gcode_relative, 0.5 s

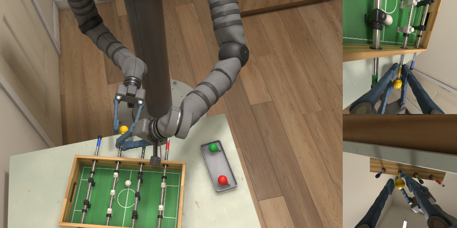R 540 -33 62, 100 -6 0, 6 95 -31, 35. L 595 -31 66, -5 -74 -67, -4 -67 74, 9. Camera 1111 200 1143, -50 -6 -86, -3 100 -5

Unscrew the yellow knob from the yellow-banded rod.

T1 G91 G1 X0.3 Y-0.1 Z-0.2 A62.3 B-3.3 C-1.8 S34.7
T2 G91 G1 X0.0 Y0.0 Z0.0 A0.0 B0.0 C0.0 S0.0
